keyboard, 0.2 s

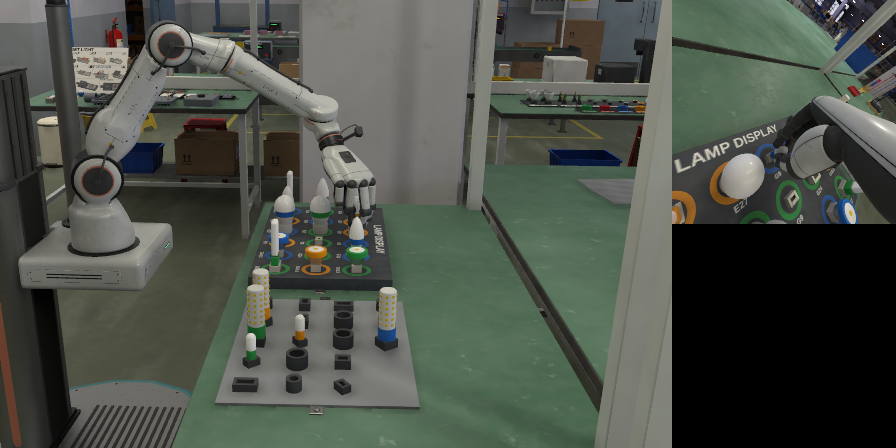R 58 576 1723, 1 100 -2, 56 -2 -83, 7, tips 21 53 176, 34 80 178, 9 82 177, -15 61 79, -31 60 72. Base. Camera 662, 0 32 95, 100 -1 0

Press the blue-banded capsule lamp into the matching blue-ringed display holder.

> f5 x7
